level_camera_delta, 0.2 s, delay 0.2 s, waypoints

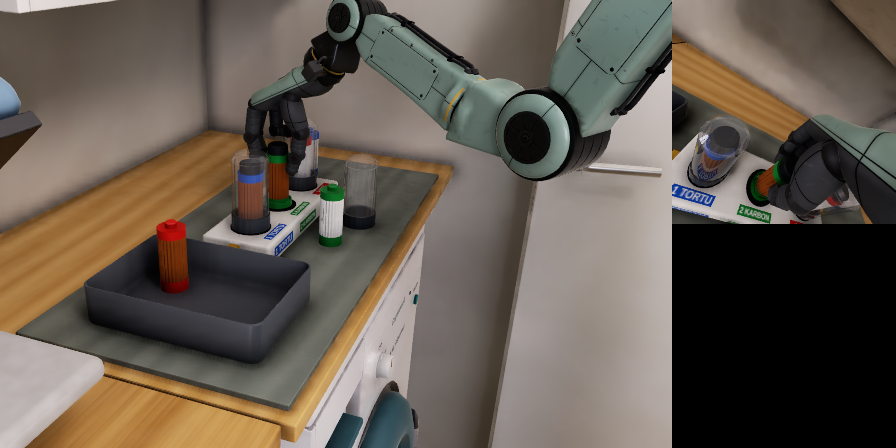R -80 351 1035, 0 100 0, -85 0 52, 31, tips 19 28 149, 31 79 150, 8 78 150, -13 49 80. Camera 474, 2 41 91, 100 -4 0

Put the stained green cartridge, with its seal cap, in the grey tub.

R500493500500501500482t502521495i499492498m500493497r500500494
